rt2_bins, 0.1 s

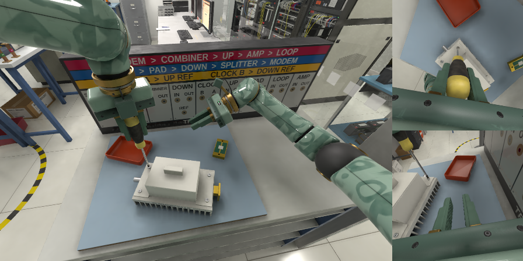R 568 -53 129, -8 88 -46, 100 10 0, 20. L 450 101 221, 0 0 -100, 35 -94 0, 29. Base. Head -7 44. Camera 161 -10 492, 71 -9 -70, -12 -99 0

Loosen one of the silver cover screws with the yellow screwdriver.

0 128 128 128 128 128 128 209 128 128 128 128 128 170 255 128 128 128 128 128
